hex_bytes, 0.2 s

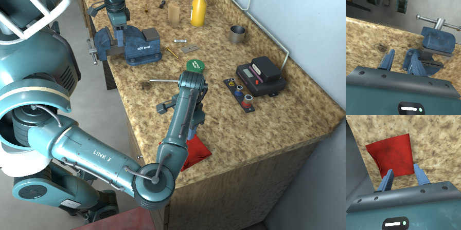R 73 738 585, -1 100 3, -55 -3 83, 54. L -172 639 927, 0 100 0, -35 0 94, 45. Base. Camera 1180, 3 75 66, 100 -5 0

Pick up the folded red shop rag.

7E68E78128607FB80481980080080080080080096B800800800
